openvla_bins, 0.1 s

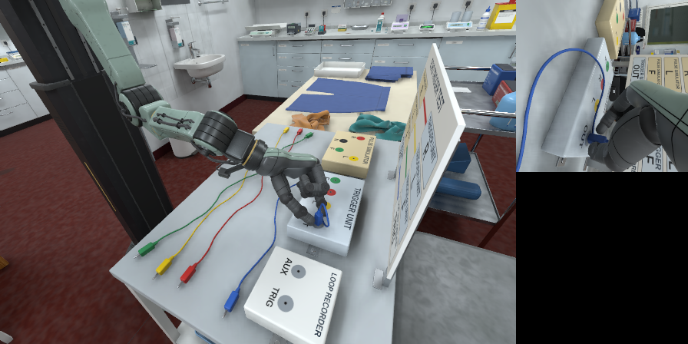R 121 86 489, 47 87 -13, 81 -38 44, 7, tips 21 37 148, 22 74 150, 8 54 76, -14 52 68. Base. Camera 433, -8 -80 -59

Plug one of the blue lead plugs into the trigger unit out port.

128 128 128 128 128 128 28 128 129 128 129 126 128 128 127 132 128 127 129 128 128 128
